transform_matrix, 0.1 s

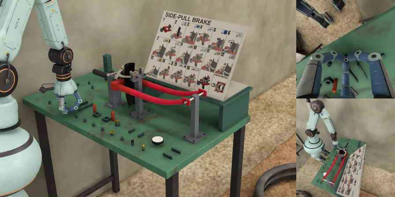R 290 -15 12, 0 0 -100, 96 29 0, 8, tips 0 -11 132, 11 7 133, -11 6 133. Base. Camera -912 -1121 826, 78 46 -43, 50 -87 -3
matrix: -0.288 0.958 0.001 0.290 0.958 0.288 0.000 -0.015 -0.001 0.001 -1.000 0.012; gripper: 0.008; thumb: 0.000 -0.011 0.132; index: 0.011 0.007 0.133; middle: -0.011 0.006 0.133
base: 0.000 0.000 0.000

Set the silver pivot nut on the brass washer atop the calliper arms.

gripper: 0.000; thumb: 0.000 -0.012 0.132; index: 0.010 0.006 0.133; middle: -0.010 0.006 0.133
